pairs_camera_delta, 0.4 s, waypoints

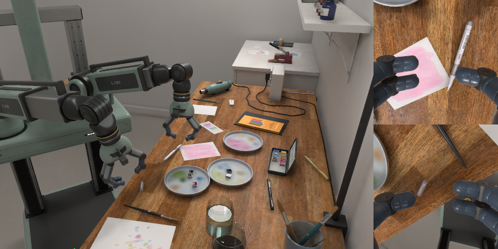R -169 158 895, 24 80 54, -81 48 -35, 40, tips 0 -30 130, 12 26 131, -12 26 131. L -18 53 1106, 0 94 33, -95 -11 30, 39, tips 0 30 131, 12 -26 131, -12 -26 131. Camera 639, -1 -88 -47

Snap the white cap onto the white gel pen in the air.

R: position x=+31 y=-3 z=+45 rotation rx=-2.4 ry=+17.8 rz=+25.5 grip=-1 thumb thumb_x=+0 thumb_y=+2 thumb_z=-1 index index_x=+0 index_y=+0 index_z=+0 middle middle_x=+0 middle_y=+0 middle_z=+0 | L: position x=-43 y=+14 z=-5 rotation rx=+10.9 ry=+7.0 rz=+8.2 grip=-1 thumb thumb_x=+0 thumb_y=-1 thumb_z=-1 index index_x=+0 index_y=-1 index_z=+0 middle middle_x=+0 middle_y=-1 middle_z=+0
